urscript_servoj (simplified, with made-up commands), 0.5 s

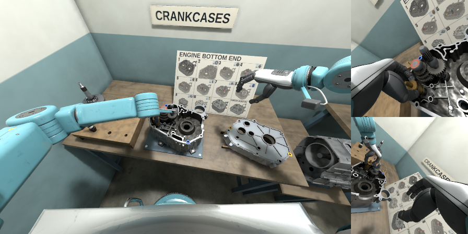R joints 66 82 -56 122 89 -41 -1, 473 -277 303, 23 18 -96, 74 60 29, 48, tips 15 15 125, 21 78 125, 4 78 126. L joints 72 27 -83 111 31 -97 94, 487 86 152, 0 -1 -100, -97 -25 0, 24, tips 15 -25 124, 24 -64 126, 5 -64 125. Torso joints 316. Base. Camera 140 -2 604, 61 -1 -79, -2 -100 0
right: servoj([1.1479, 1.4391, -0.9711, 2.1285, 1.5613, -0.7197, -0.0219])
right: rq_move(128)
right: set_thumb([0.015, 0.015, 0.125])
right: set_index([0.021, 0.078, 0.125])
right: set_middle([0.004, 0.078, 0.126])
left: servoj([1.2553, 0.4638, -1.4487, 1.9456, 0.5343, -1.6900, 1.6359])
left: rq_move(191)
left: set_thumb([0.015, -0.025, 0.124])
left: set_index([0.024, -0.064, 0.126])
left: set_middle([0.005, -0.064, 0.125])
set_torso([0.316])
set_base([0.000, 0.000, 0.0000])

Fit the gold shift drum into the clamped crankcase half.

right: set_index([0.021, 0.078, 0.126])
left: servoj([1.2542, 0.4648, -1.4492, 1.9447, 0.5351, -1.6892, 1.6348])
left: rq_move(163)
left: set_thumb([0.015, -0.018, 0.124])
left: set_index([0.025, -0.073, 0.125])
left: set_middle([0.005, -0.071, 0.125])
set_base([0.000, 0.000, -0.0001])
